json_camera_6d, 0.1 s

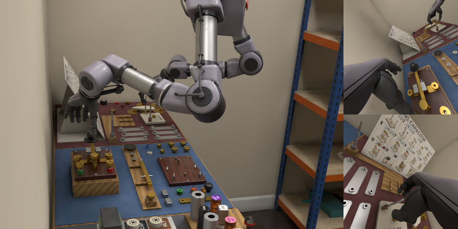R -94 -54 1927, -8 88 48, -98 -15 12, 43, tips 15 18 124, 23 76 125, 5 76 125, -11 40 66, -27 37 60. L -268 35 1355, -7 92 38, 50 37 -78, 96, tips 15 12 123, 26 -105 124, 5 -106 125, -16 -106 122, -40 -102 103. Base. Camera 721, 5 -94 -34
{"right": {"position": [-0.094, -0.054, 1.927], "rotation": [-0.179, 0.458, -0.871, -0.981, -0.153, 0.121], "gripper": 0.043, "thumb": [0.015, 0.018, 0.124], "index": [0.023, 0.076, 0.125], "middle": [0.005, 0.076, 0.125], "ring": [-0.011, 0.040, 0.066], "little": [-0.027, 0.037, 0.060]}, "left": {"position": [-0.268, 0.035, 1.355], "rotation": [0.864, -0.133, 0.486, 0.498, 0.368, -0.785], "gripper": 0.096, "thumb": [0.015, 0.012, 0.123], "index": [0.026, -0.105, 0.124], "middle": [0.005, -0.106, 0.125], "ring": [-0.016, -0.106, 0.122], "little": [-0.040, -0.102, 0.103]}, "base": [0.000, 0.000, 0.000]}

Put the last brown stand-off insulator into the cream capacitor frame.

{"right": {"position": [-0.099, -0.102, 1.920], "rotation": [-0.170, 0.451, -0.876, -0.982, -0.150, 0.113], "gripper": 0.046, "thumb": [0.015, 0.016, 0.124], "index": [0.023, 0.077, 0.125], "middle": [0.005, 0.078, 0.125], "ring": [-0.011, 0.040, 0.065], "little": [-0.027, 0.037, 0.060]}, "left": {"position": [-0.268, 0.035, 1.355], "rotation": [0.864, -0.133, 0.486, 0.498, 0.368, -0.785], "gripper": 0.096, "thumb": [0.015, 0.012, 0.123], "index": [0.026, -0.105, 0.124], "middle": [0.005, -0.106, 0.125], "ring": [-0.016, -0.106, 0.122], "little": [-0.040, -0.102, 0.103]}, "base": [0.000, 0.000, 0.000]}
